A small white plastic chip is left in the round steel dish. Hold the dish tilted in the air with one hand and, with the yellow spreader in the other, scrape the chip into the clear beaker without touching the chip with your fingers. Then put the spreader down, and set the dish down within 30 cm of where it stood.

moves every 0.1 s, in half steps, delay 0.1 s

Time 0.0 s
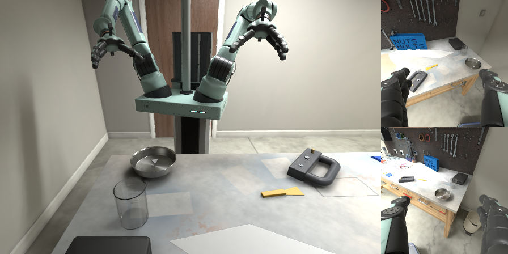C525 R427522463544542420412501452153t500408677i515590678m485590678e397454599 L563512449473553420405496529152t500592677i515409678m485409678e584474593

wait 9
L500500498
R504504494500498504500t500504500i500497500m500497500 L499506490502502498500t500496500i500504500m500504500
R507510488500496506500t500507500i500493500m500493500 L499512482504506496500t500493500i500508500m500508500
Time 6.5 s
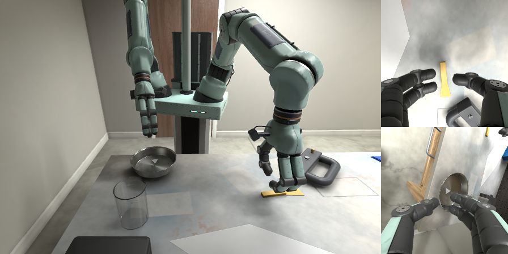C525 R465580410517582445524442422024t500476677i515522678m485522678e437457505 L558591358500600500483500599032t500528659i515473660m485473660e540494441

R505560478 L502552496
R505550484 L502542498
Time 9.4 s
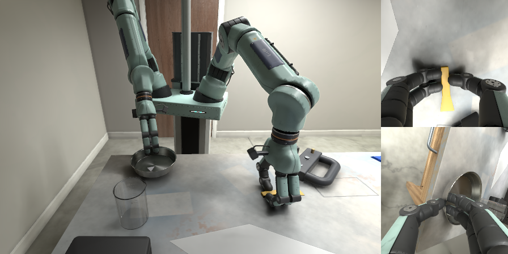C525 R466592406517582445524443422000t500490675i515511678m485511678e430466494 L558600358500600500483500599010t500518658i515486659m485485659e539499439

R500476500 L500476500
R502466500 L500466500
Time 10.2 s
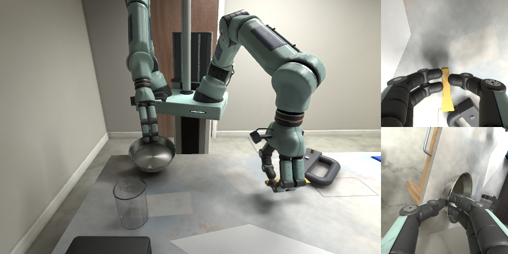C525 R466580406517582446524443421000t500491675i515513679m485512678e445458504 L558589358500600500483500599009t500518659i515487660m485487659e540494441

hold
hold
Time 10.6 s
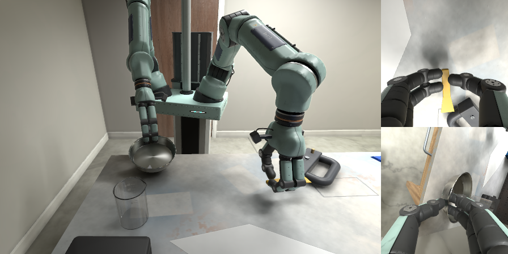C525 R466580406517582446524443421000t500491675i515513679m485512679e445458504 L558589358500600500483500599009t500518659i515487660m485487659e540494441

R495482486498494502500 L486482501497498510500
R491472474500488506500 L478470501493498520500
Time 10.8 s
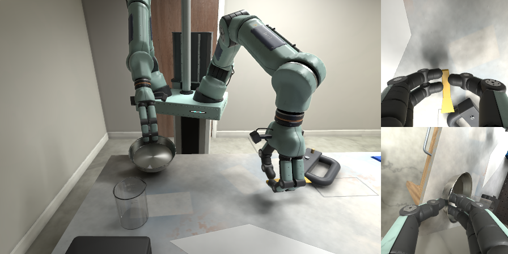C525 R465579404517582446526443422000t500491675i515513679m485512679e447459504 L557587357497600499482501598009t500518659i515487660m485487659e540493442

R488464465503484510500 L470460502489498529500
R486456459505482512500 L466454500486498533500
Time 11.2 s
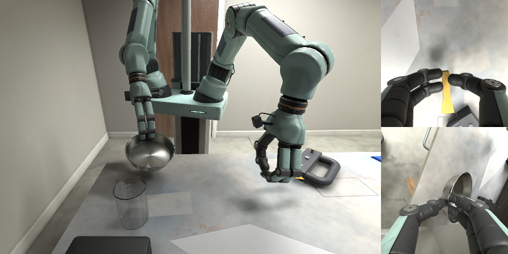C525 R463572397517586451539449423000t500491675i515513679m485512679e457462503 L550580357478597491480505598009t500518659i515487660m485487659e548484447

R480450451505480514500 L460452500486498535500
R482452451503480514500t500524487i500473485m500474487e508526470 L460456500486498535500
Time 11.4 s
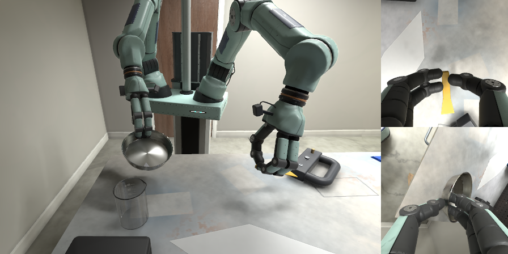C525 R461567392516588455547453425000t500491675i515513679m485512679e458464500 L546574357466593485479508597009t500518659i515487660m485487659e552480450

R482452451503478514500 L460458500488498535500
R484454451501478516500 L460462500488498537500
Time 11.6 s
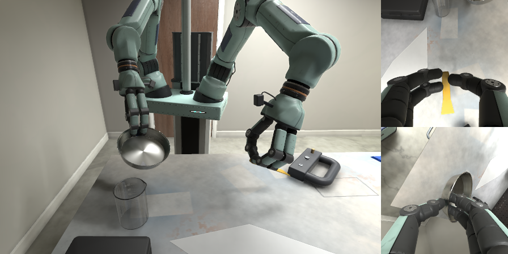C525 R458561386514590459558459430000t500490675i515512679m485512679e459467497 L540568357453586479477510597009t500518659i515487660m485487659e556478453

R483458451499480516500 L460466498486498537500
R486464453497480516500 L458468500486498535500
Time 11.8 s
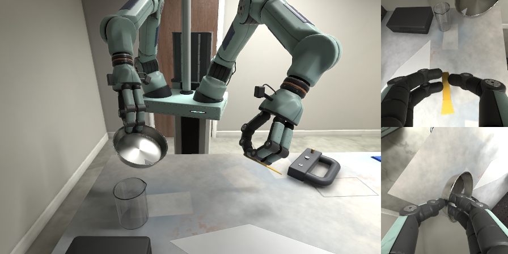C525 R456557381511591461566463434000t500490675i515512679m485512679e458471493 L535564356442577475474512596009t500518659i515487660m485487659e560476455

R484466453495480516500 L458470500486498535500
R484470455495480516500 L458470498486500535500
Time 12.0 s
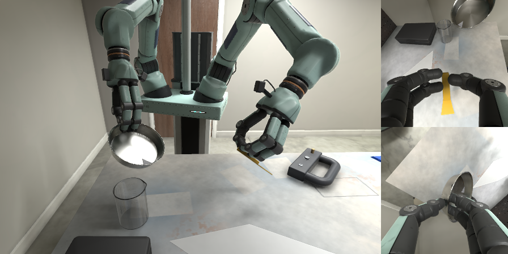C525 R455554377509591461571466438000t500490675i515512679m485512679e457474490 L531562356435571472473513595009t500518659i515487660m485487659e563476456

R486472457493482516500 L460476498486498535500
R488476457491482516500 L458478498486498535500e522508499
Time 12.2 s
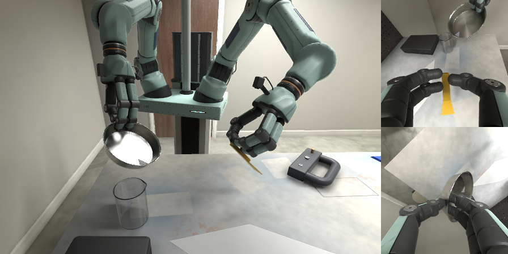C525 R453552372506592460577470444000t500490675i515512678m485512679e456477487 L527558356427561468471515594009t500518659i515487660m485487659e566476457

R488478459489482517500 L456478500486498535500
R486482461487482517500 L456480498486498535500
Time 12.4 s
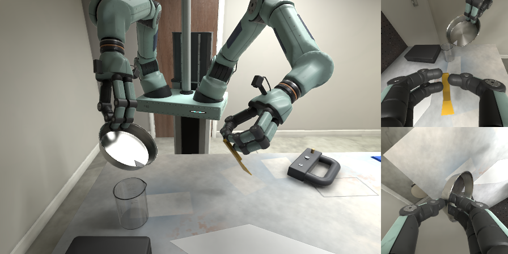C525 R452549367503591458583474450000t500490675i515512678m485513679e456480484 L522556355421549464468516593009t500518659i515487660m485487659e568477456

R488484463487484517500t500523488m500473486 L456482496486498537500
R488486465487484517500 L454482496486498537500
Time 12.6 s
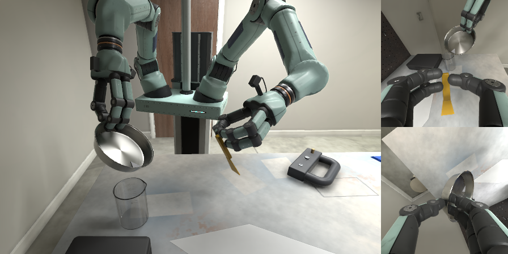C525 R450548363500589455587478457000t500490675i515512678m485513679e456481483 L517553355415537461465516592009t500518659i515487660m485487659e571479455

R488488465485484517500 L452482494486498535500
R488490465485484517500 L448478493486498535500
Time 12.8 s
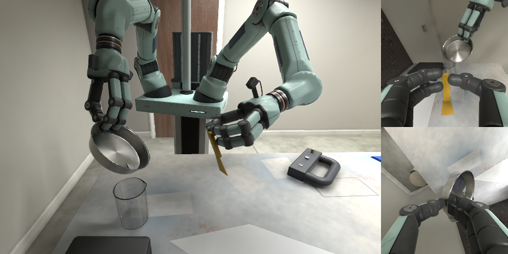C525 R449547359497587451591482463000t500490675i515511678m485513679e455483482 L512551354412523459462516591009t500518659i515487660m485487659e572482454

R490492466485484517500 L444478493486498535500
R490492466485486517500 L441480489486498535500
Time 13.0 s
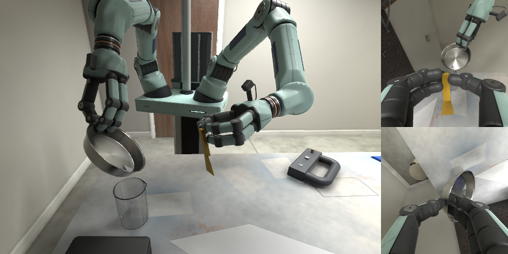C525 R447546354494583445595488471000t500490675i515511678m485513679e455484481 L505548353410507457459516590009t500518659i515487660m485487659e573486451

R490492466483486517500 L437478485486498535500
R488492467483484515500 L431476481486498535500
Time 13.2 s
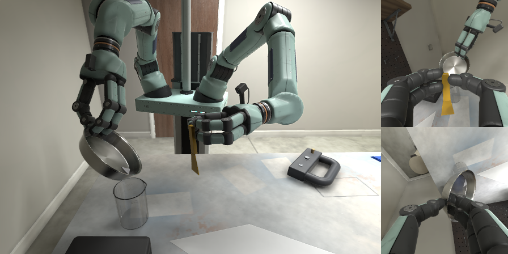C525 R447546351492581442596492475000t500490675i515511678m485513679e456485480 L500546352410497457457515589009t500518659i515487660m485487659e572492448

R488492467485484515500e502512492 L421474476486498535500
R488490469485486515500e503514490 L414474472488498535500
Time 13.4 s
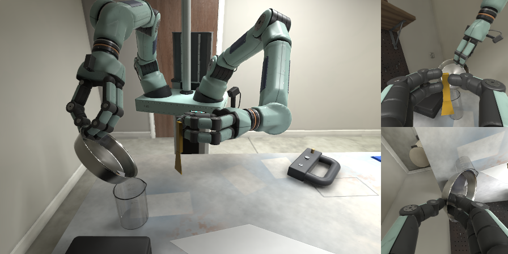C525 R445545346491576436598497482000t500490675i515510677m485513679e456486480 L490542349412480457454514588009t500518659i515487660m485487659e570498443

R491492472487488515500e500508492 L412474470488498533500
R491494478489490511500i500476487m500472485e496502494 L425476474489498529500
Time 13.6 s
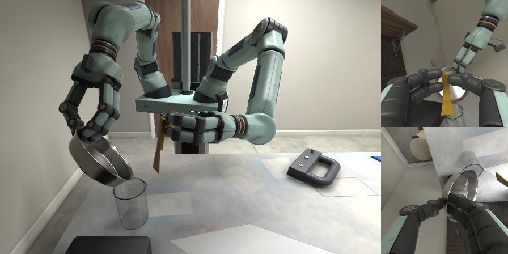C525 R444545344490574433599501486000t500490675i515510677m485513679e456488479 L483540346414470458453512587009t500518659i515487660m485487659e566506439

R493494484490492506500e496500494 L441482481491498522500
R498496492494496504500e498498496 L465490488495498512500
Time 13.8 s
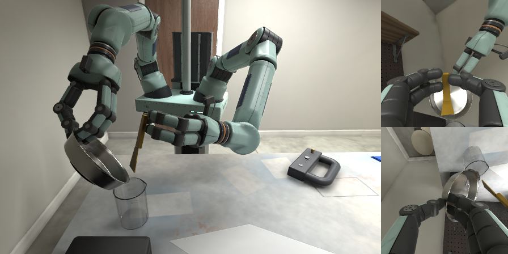C525 R443544341489571431599504489000t500490675i515510677m485513679e455489478 L475537344418461459451511587009t500518659i515487660m485487659e561512436

hold
hold
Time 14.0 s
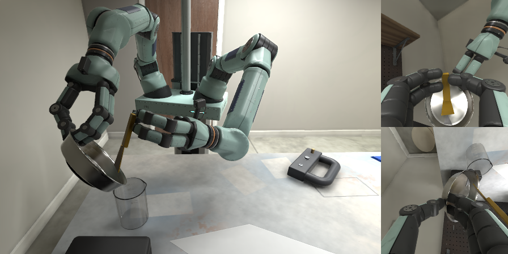C525 R443544341489570430599506490000t500490675i515510677m485513679e455488478 L472536342420457459450511586009t500518659i515487660m485487659e560513435

L500500502
hold
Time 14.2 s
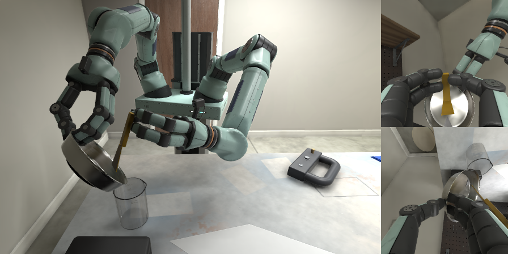C525 R443544341489570430599506490000t500490675i515510677m485513679e455488478 L473536342420457459450511586009t500518659i515487660m485487659e560513435

L500498502500500502500
L500498502t500482487m500512494
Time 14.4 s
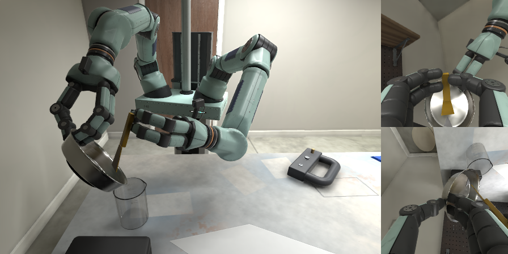C525 R443544341489570430599506490000t500490675i515510677m485513679e455488478 L472536342420457459450510586009t500518659i515487660m485487659e560513435

hold
hold
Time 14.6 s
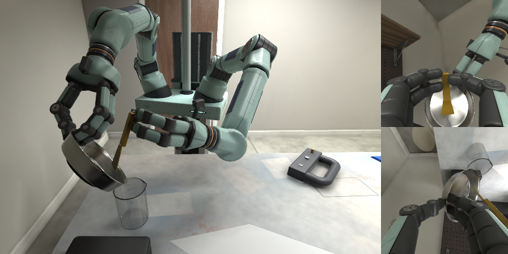C525 R443544341489570430599506490000t500490675i515510677m485513679e455488478 L472536342420456459450510586009t500518659i515487660m485486660e560513435

hold
Rt500523488i500477488m500471484
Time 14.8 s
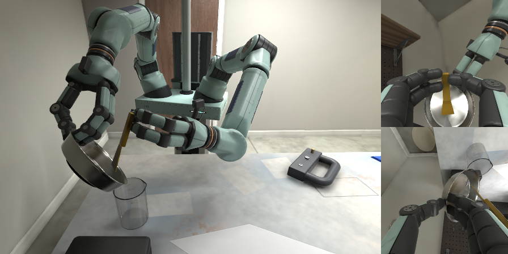C525 R443544341489570430599506490000t500490675i515510677m485513679e455488478 L472536342420456459450510586009t500518658i515487660m485486660e560513435

hold
L500498502
R500494502
hold
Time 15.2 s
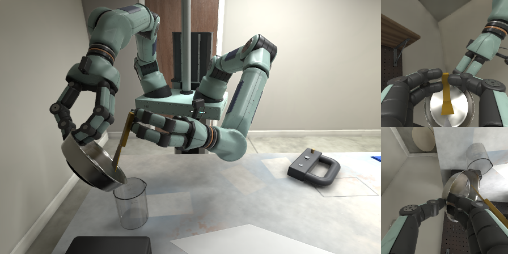C525 R443544341489570430599506490000t500490675i515510677m485513679e455488478 L472536343420456459450510586009t500518658i515487660m485486660e560513435

hold
hold
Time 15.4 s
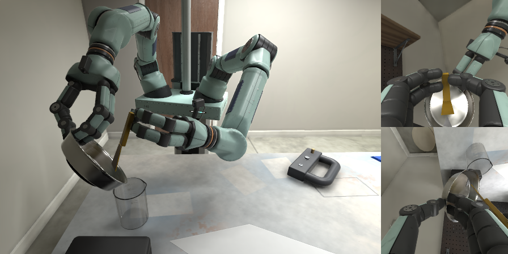C525 R443544341489570430599506490000t500490675i515510677m485513679e455488478 L472536343420456459450510586009t500518658i515487660m485486660e560513435

R496506502500496498500 L488508503496502494500
R492512502500492498500 L478516503493504488500
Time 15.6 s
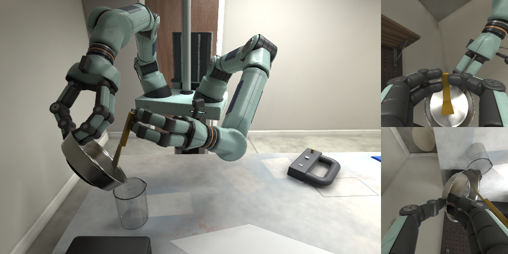C525 R443544341490570430599506491000t500490675i515510677m485512679e455488478 L472537343419457460451512586009t500518658i515487660m485486660e559513435

R490514503498492500500 L472518501491506486500
R492510504498494500500 L474514499491508486500
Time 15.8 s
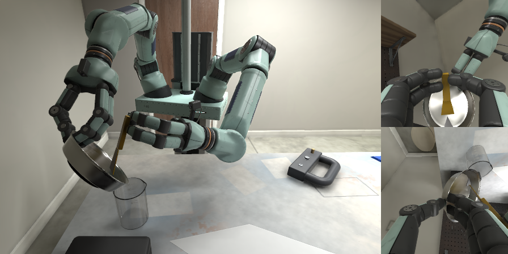C525 R442546341492570429600506494000t500490675i515510677m485512679e453487478 L469539343416460463453517587009t500518658i515487660m485486660e557515434

R498504504 L478514495494506490500
L480512491496504494500
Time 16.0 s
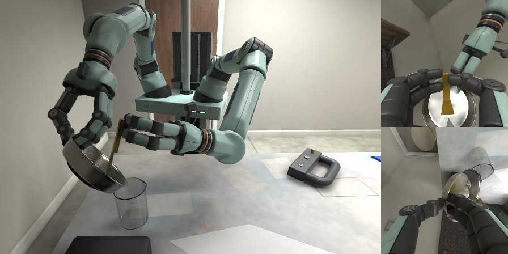C525 R442547341492570429600507496000t500490675i515510677m485512679e452486479 L465541342414463466457522587009t500518658i515487660m485486660e555516434

hold
Rm500470483 L496502498
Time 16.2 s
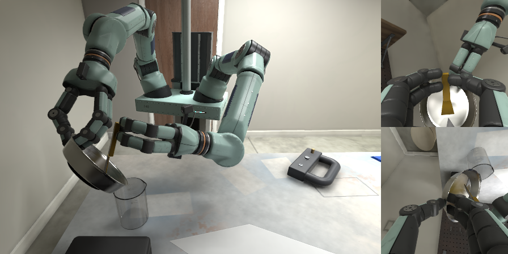C525 R441547341492570429600506496000t500490675i515510677m485512679e452486479 L464542342413463467457522588009t500518658i515487660m485486660e554518433

hold
hold
